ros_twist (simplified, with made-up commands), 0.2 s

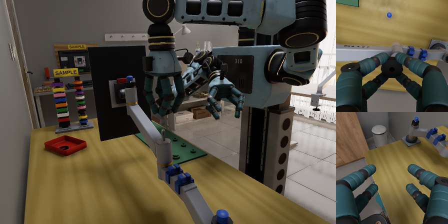R 310 174 986, 37 75 -56, 90 -44 0, 48, tips 19 -32 131, 19 32 131, -19 32 131, -19 -32 131. L 550 209 1043, 0 0 -100, -15 99 0, 9, tips 19 13 130, 19 -13 130, -19 -13 130, -19 13 130. Base. Camera 794 665 1180, -47 -84 -27, -87 49 -4

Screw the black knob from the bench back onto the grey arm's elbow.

right_twist: {linear: {x: 0.000, y: 0.000, z: 0.000}, angular: {x: 0.00, y: 0.00, z: 0.00}}
right_gripper: {position: 0.049}
right_thumb: {thumb_x: 0.000, thumb_y: 0.000, thumb_z: 0.000}
right_index: {index_x: 0.000, index_y: 0.000, index_z: 0.000}
right_middle: {middle_x: 0.000, middle_y: 0.000, middle_z: 0.000}
right_ring: {ring_x: 0.000, ring_y: 0.000, ring_z: 0.000}
left_twist: {linear: {x: 0.050, y: 0.033, z: 0.034}, angular: {x: 0.03, y: 0.02, z: 0.42}}
left_gripper: {position: 0.000}
left_thumb: {thumb_x: 0.000, thumb_y: 0.000, thumb_z: 0.000}
left_index: {index_x: 0.000, index_y: 0.000, index_z: 0.000}
left_middle: {middle_x: 0.000, middle_y: 0.000, middle_z: 0.000}
left_ring: {ring_x: 0.000, ring_y: 0.000, ring_z: 0.000}
cmd_vel: {linear: {x: 0.000, y: 0.000}, angular: {z: 0.00}}
